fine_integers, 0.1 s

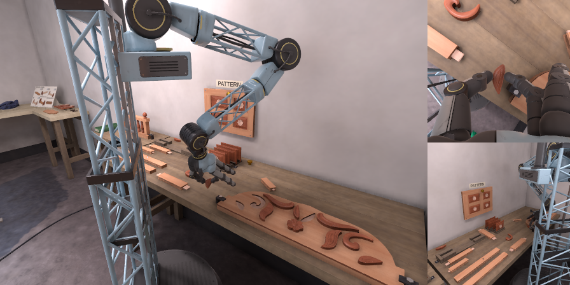R 243 49 74, 24 39 -89, 94 -33 10, 23, tips 0 -25 175, 30 113 167, 0 22 178, -30 113 166. Camera 85 -830 584, 20 92 -35, 98 -22 -2
24260,4860,7402,-23336,-16961,-6476,2290,0,-2451,17543,3034,11279,16685,0,2170,17793,-3034,11298,16626

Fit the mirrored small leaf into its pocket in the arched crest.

28416,3003,8056,-26823,-12480,-7903,828,0,-2185,17477,3034,11692,16340,0,1763,17725,-3034,11081,16753
